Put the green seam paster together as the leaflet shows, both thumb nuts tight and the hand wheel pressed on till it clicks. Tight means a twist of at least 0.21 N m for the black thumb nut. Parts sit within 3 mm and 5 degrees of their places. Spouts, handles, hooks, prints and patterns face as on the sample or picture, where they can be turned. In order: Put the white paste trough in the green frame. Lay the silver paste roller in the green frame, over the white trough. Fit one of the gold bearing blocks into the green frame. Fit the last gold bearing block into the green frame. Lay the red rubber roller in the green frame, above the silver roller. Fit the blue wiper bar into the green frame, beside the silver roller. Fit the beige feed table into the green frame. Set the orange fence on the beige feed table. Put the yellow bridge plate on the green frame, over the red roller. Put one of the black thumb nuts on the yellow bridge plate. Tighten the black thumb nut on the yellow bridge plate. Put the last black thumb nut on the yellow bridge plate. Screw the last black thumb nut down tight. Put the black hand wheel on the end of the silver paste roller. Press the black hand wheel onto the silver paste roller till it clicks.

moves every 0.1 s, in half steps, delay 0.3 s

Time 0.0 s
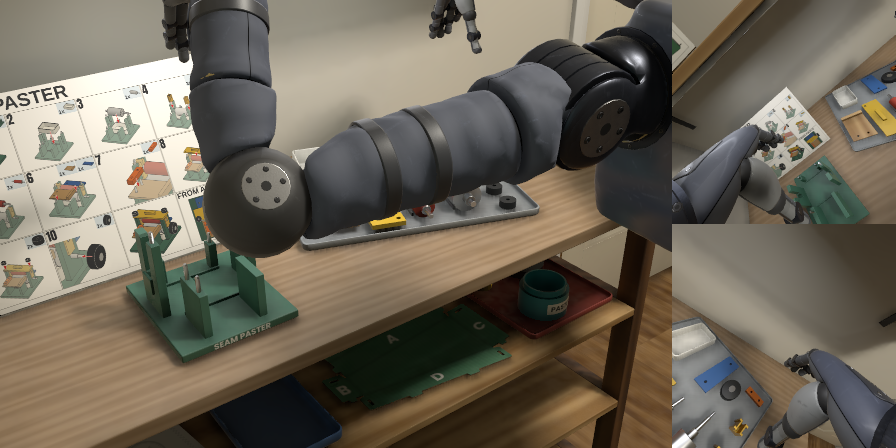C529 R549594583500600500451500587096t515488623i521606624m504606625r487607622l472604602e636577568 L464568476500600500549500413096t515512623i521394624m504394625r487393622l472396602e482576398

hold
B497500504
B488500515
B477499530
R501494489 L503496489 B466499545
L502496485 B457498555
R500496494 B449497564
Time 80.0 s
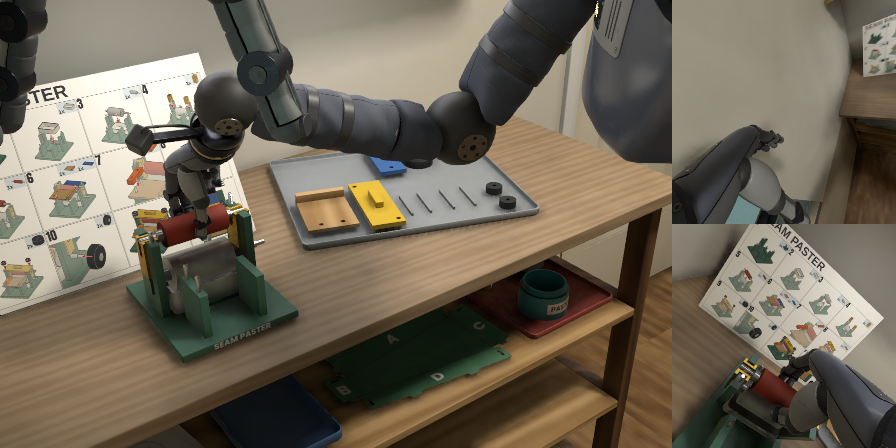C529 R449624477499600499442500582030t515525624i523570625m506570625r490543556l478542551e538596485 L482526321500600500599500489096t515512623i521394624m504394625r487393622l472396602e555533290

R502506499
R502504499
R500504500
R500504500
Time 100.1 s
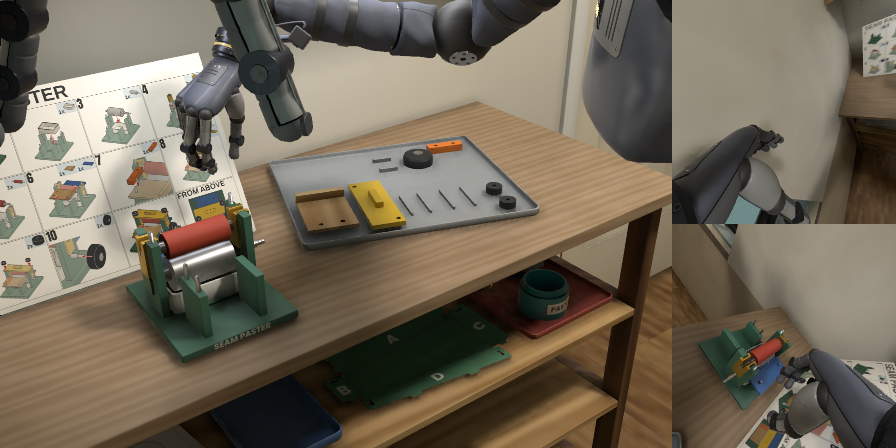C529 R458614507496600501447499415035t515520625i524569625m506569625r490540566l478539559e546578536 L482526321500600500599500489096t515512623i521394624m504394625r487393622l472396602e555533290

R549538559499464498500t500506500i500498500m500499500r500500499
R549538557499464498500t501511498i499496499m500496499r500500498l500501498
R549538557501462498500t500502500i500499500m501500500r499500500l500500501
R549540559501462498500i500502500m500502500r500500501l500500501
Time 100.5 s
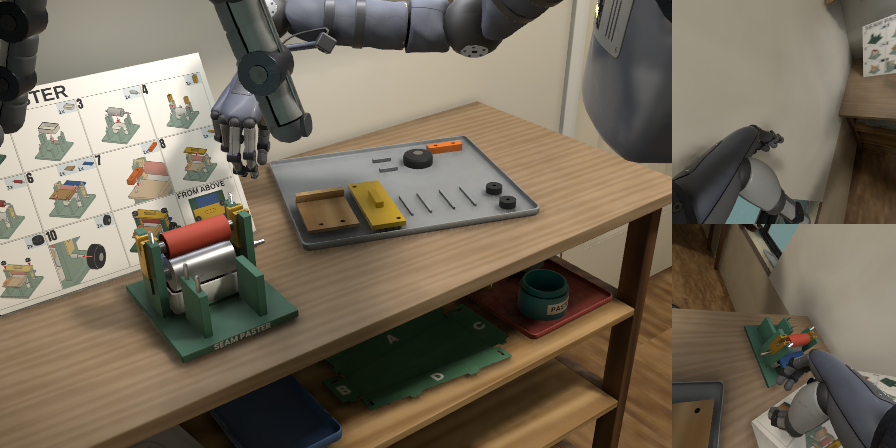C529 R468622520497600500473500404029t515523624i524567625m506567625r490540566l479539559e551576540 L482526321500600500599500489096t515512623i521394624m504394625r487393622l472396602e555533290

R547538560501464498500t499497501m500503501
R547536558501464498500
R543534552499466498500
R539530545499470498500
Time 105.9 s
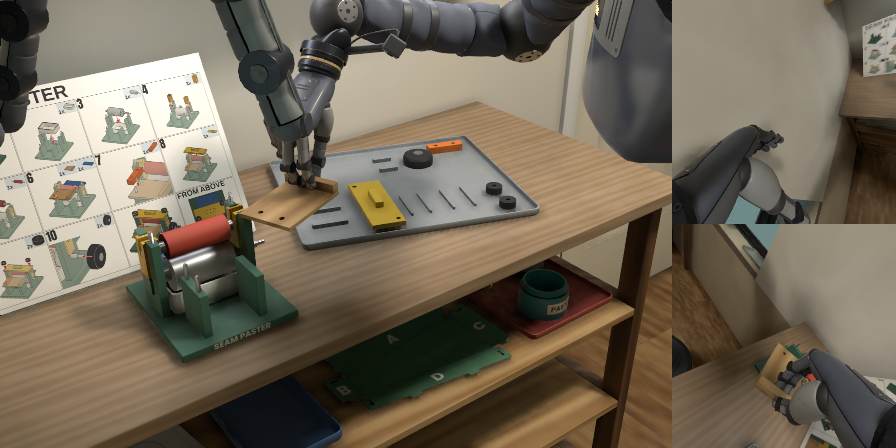C529 R485612487500600500441500420007t516536624i524558625m507557626r490543556l478542551e566582541 L482526321500600500599500489096t515512623i521394624m504394625r487393622l472396602e555533290

R447492444500532500500
R457518456500524500500
R474546472500516500500
R488568487
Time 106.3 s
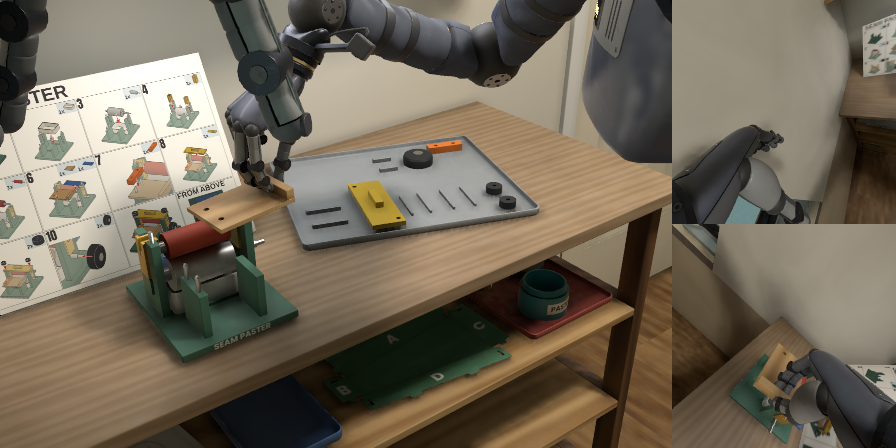C529 R473607472500600500422500438007t516536624i524558625m507557626r490543556l478542551e552588530 L482526320500600500599500489096t515512623i521394624m504394625r487393622l472396602e555533290

R497566497499502502500
R501548502
R502526501
R502510499500500500500
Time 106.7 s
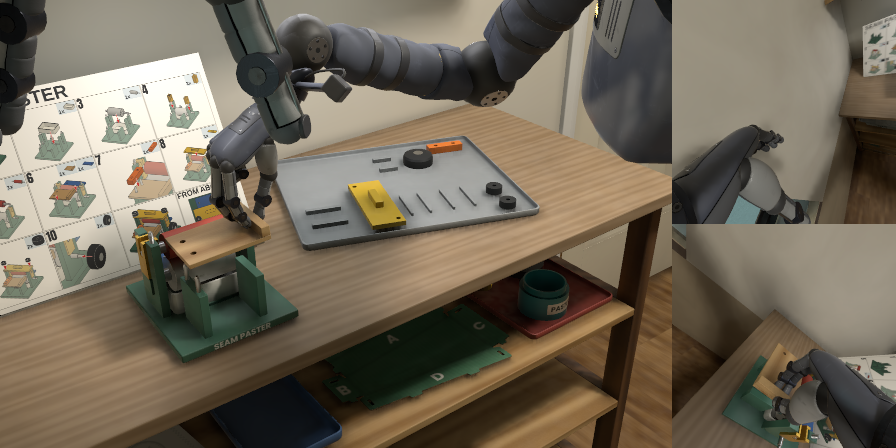C529 R469620468500600500417500444007t516536624i524558625m507557626r490543556l478542551e553592524 L482526321500600500599500489096t515512623i521394624m504394625r487393622l472396602e555533290

hold
hold
hold
hold
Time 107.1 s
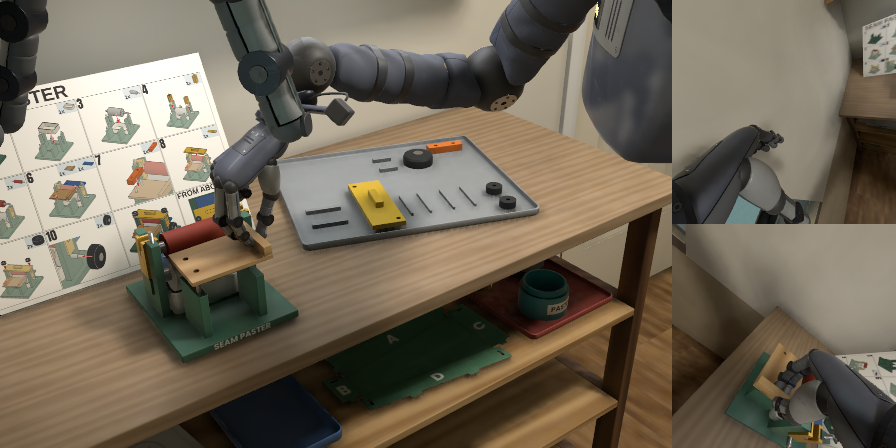C529 R469622468500600500417500444007t516536625i524558625m507557626r490543556l478542551e555593524 L482526320500600500599500489096t515512623i521394624m504394625r487393622l472396602e555533290

hold
Rt501522491m499485492
hold
R499500502
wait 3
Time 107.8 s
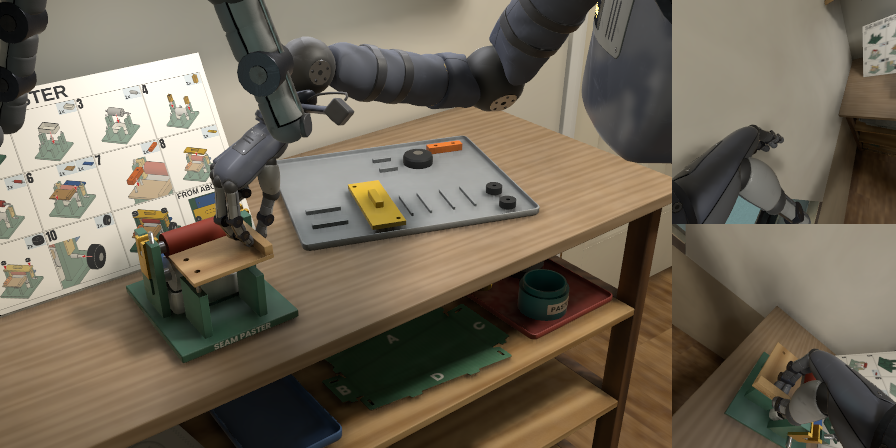C529 R469622469500600500417500444007t516536625i524557625m510557626r490543556l478542551e555593524 L482526320500600500599500489096t515512623i521394624m504394625r487393622l472396602e555533290

R498502501499496502500
R497506503500492506500
R497508505499492504500
R499508502
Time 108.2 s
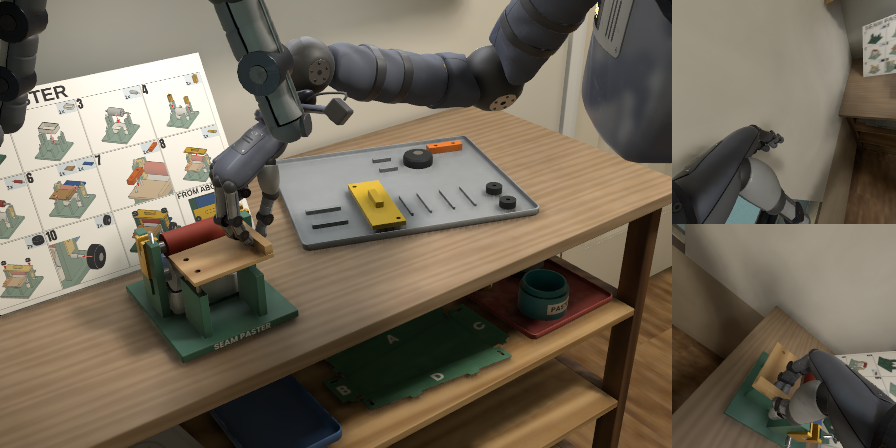C529 R469623469499600499418498442007t516536625i524557625m510557625r490543556l478542551e555592524 L482526320500600500599500489096t515512623i521394624m504394625r487393622l472396602e555533290

R500506500
R501506498t502523491i498492497m495485491
R500506500
R500506500
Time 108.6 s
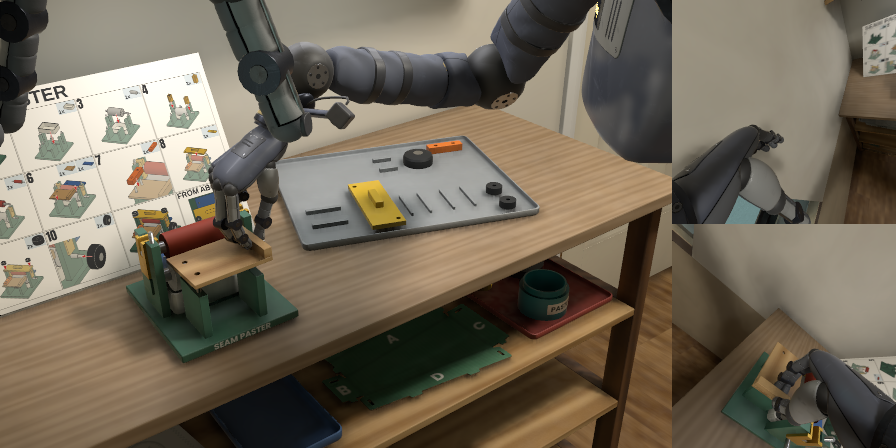C529 R468624469497600499420497440007t516536625i524557625m510557625r490543556l478542551e555592525 L482526321500600500599500489096t515512623i521394624m504394625r487393622l472396602e555533290

R501506502m503486493
R501508502
R501510502
R500510500t500523491
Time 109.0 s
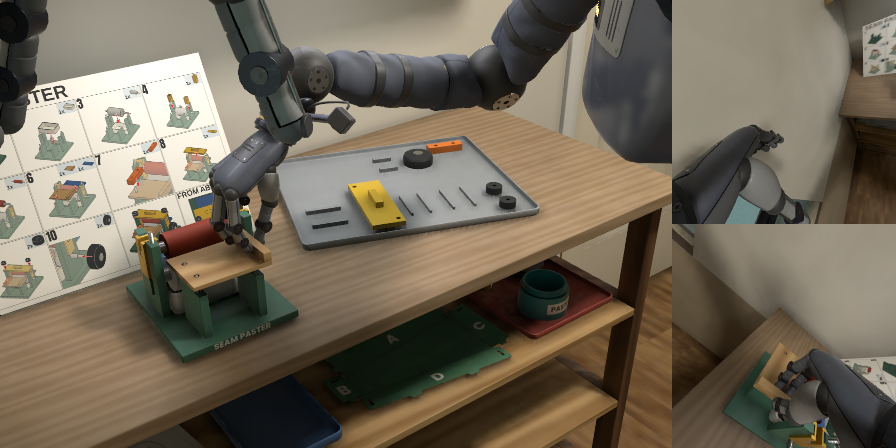C529 R469626469497600499420497440006t516536625i523558625m502556625r490543556l478542551e556593524 L482526320500600500599500489096t515512623i521394624m504394625r487393622l472396602e555533290

R500510500
R500508500
R500506500
R500504500
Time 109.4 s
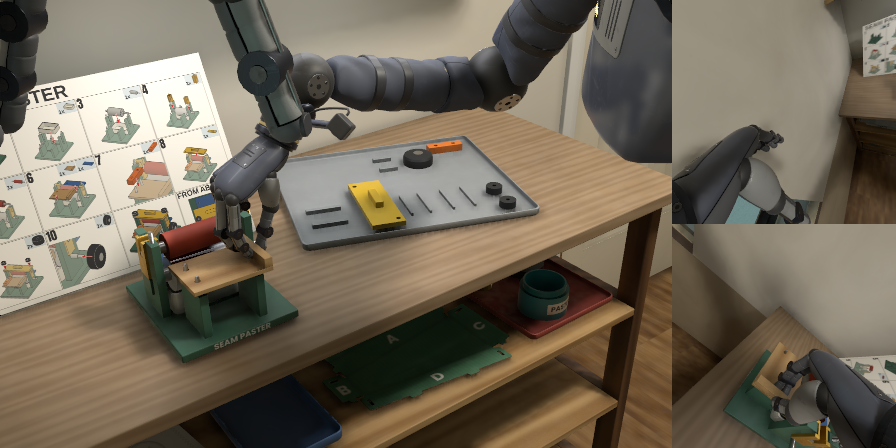C529 R468628469497600499420497440007t518535625i523557625m508556625r490543556l478542551e556593524 L482526320500600500599500489096t515512623i521394624m504394625r487393622l472396602e555533290

R500504500t498523491
hold
R500502500
hold
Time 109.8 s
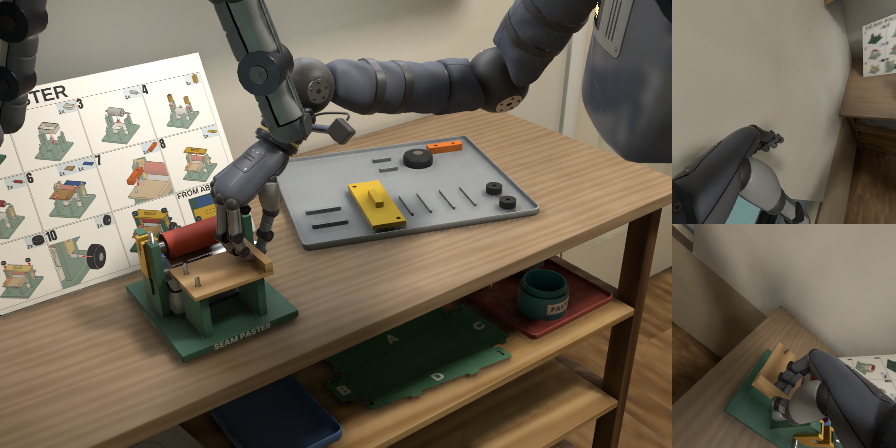C529 R468629469497600499420497440007t517535625i523557625m508556625r490543556l478542551e556593524 L482526321500600500599500489096t515512623i521394624m504394625r487393622l472396602e555533290

hold
Rt498515495i499495498m498491495
Rt500504499i500499500m499498499
Rt500499500i500501500m500501500
Rt500498500i500502500m501502500
Rt500497500i500504500m501503500
Rt500495500i500506500m500506500r500499501l500500501
Rt499496499i500504500m499506500r500498504l500499504
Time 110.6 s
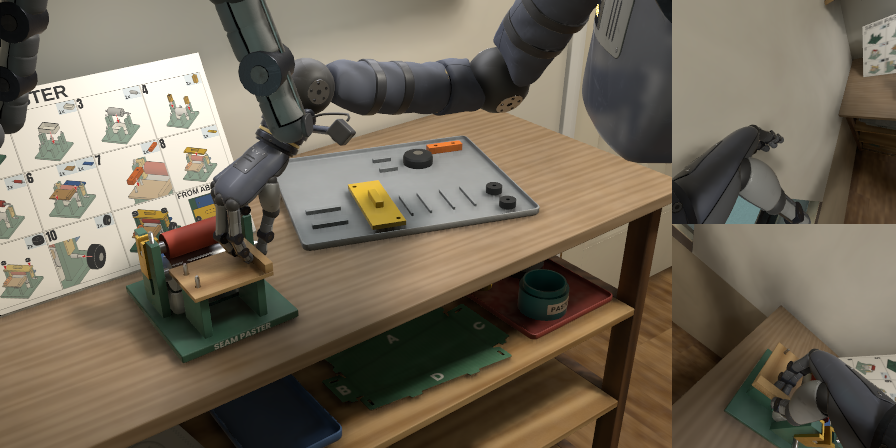C529 R468629469497600499420497440010t517534625i524559625m508558625r490543556l478542551e556593524 L482526320500600500599500489096t515512623i521394624m504394625r487393622l472396602e555533290

Rt498498499r500499503l501497504
Rm499501500r500499506l501498505
Rm499500500l500500503
R500496500l500500503
